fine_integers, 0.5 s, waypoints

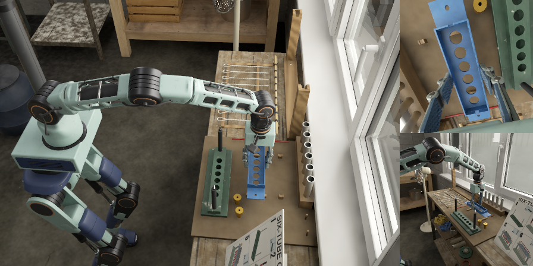R 688 28 893, 0 0 -100, -100 -1 0, 58. Base. Camera 637 -850 2017, -11 66 -74, 99 12 -4
68751,2835,89279,-22253,22135,4,5757,0,0,0

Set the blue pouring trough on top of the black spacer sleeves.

62147,851,99314,-22245,22134,-23,4728,-6,21,-1
